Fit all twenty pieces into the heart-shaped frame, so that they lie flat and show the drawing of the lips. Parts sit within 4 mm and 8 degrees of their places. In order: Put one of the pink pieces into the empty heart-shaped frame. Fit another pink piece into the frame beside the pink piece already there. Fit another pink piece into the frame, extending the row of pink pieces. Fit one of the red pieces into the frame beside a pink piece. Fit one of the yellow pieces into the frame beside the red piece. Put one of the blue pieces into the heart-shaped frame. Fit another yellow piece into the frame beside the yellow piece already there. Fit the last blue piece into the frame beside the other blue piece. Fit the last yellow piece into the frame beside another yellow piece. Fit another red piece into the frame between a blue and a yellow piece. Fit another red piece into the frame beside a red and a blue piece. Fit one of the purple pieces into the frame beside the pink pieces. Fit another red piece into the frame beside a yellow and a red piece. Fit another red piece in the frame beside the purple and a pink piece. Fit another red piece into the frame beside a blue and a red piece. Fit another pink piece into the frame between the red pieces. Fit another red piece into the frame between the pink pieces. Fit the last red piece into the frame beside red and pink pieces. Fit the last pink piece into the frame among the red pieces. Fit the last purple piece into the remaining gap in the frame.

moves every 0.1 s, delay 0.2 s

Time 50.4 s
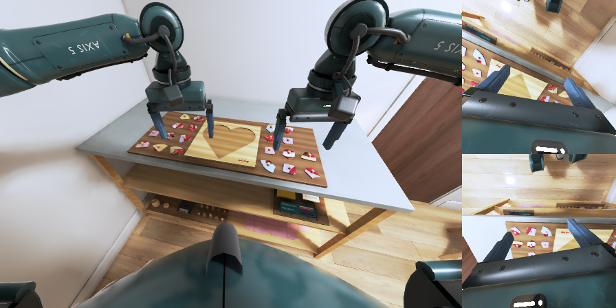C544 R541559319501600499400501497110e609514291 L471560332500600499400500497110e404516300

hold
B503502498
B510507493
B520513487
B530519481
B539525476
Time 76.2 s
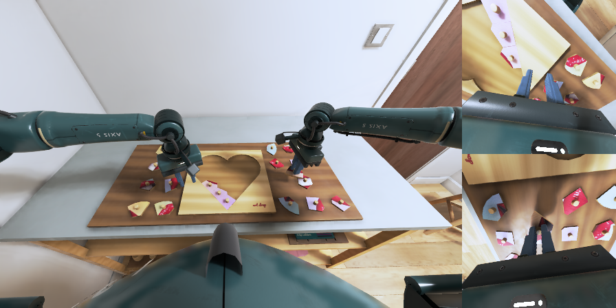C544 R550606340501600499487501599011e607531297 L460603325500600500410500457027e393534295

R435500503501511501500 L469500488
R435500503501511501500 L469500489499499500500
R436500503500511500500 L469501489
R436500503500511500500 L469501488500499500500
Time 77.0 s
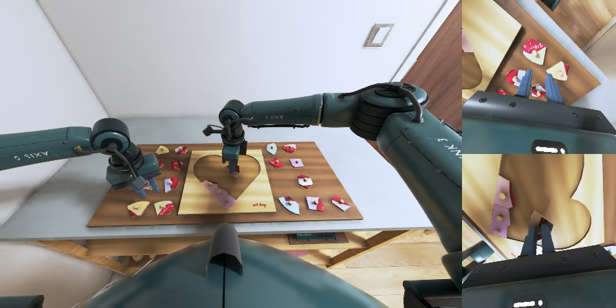C544 R494605343501600500520500598011e562533316 L433603315501600500411500454027e374535271

R457502502500510500500 L479502493500499500500
R468503502501508500500 L484504494
R480504502501506500500 L490505496500499500500
R490506501 L495506498
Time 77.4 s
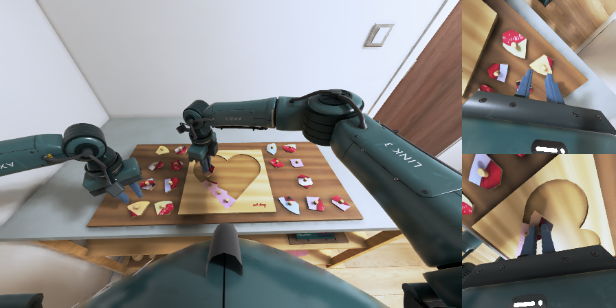C544 R476606343501600500533500594011e545536315 L425603311500600500412500453027e370535264

R496506501 L498507500
R498506501 L500507500
R500505500 L500506500
R501504500 L500504500
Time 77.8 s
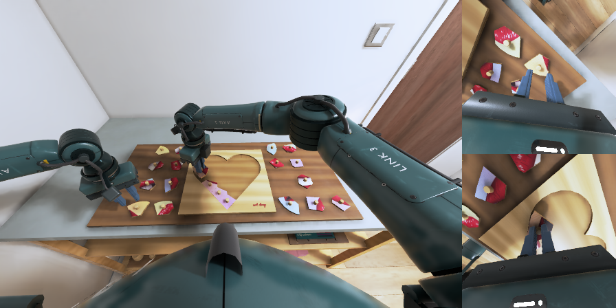C544 R472609344501600500537499593011e538538314 L422606311500600500412500452027e369536261

L500503500
hold
hold
R500500500
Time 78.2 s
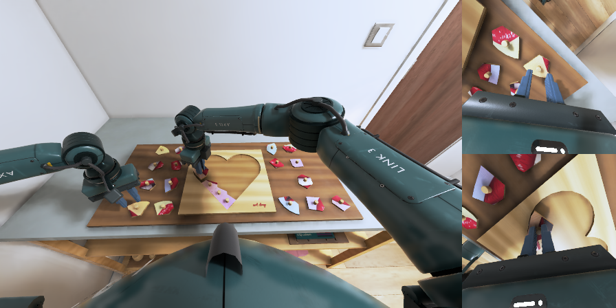C544 R472610344501600500537499593011e538539314 L422608310500600500412500452027e369536261

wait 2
R500505500500501500500 L501506500499500500500
R500510500 L501512500
R500511500 L500515500
R500509500 L500515500
R499506499 L500512500
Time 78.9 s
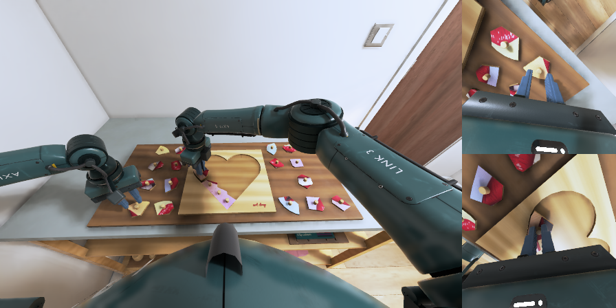C544 R472612344501600500538499593011e538540314 L423610311500600499412500452027e369537262

R498503498 L500509500
R499502498 L500505500
L500503500
R500501500
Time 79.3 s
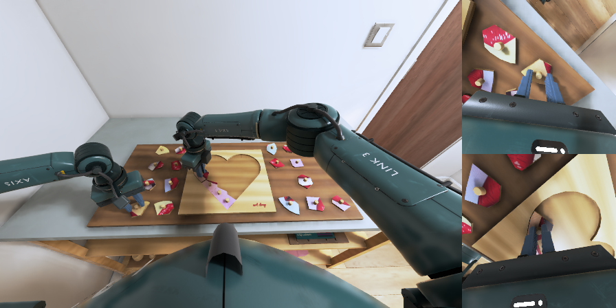C544 R472614343501600500538499593011e537541313 L423616311500600499412500452027e370538263

hold
hold
R500500500500500500516 L500500500500500500473
hold
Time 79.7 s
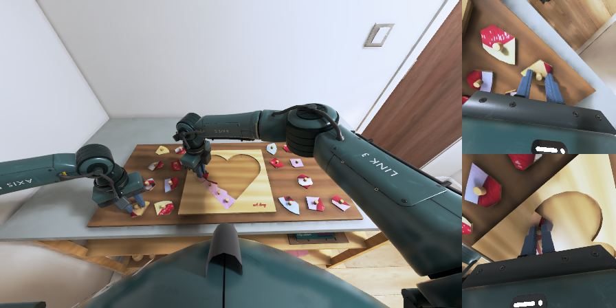C544 R472615343501600500537499593011e537542313 L423616311500600499412500452027e370539263

hold
hold
hold
hold
